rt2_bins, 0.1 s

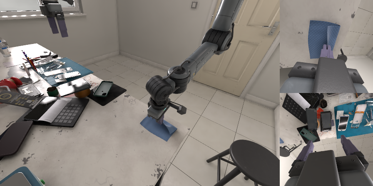R 399 -412 1076, 0 0 -100, 0 -100 0, 94. L 309 178 787, -25 0 -97, -97 -1 25, 2. Base. Camera 683 355 1227, -63 -51 -59, -64 76 4

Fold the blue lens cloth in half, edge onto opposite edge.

0 128 128 128 128 128 128 0 133 128 128 128 132 129 252 128 128 128
